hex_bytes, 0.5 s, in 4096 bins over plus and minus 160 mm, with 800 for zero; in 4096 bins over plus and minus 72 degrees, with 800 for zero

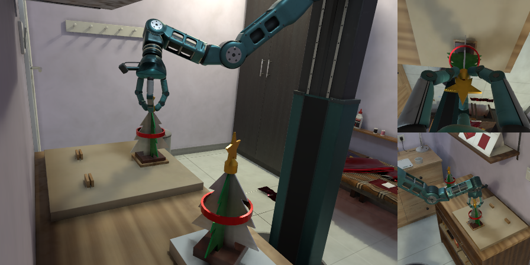R -139 194 884, 1 100 -2, -7 2 100, 20, tips 0 -18 152, 16 9 152, -16 9 152. Base. Camera 402, 2 29 96, 100 -7 0

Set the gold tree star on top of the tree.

800800800800800800AF180073B80C8B286F80C75786780C800800800
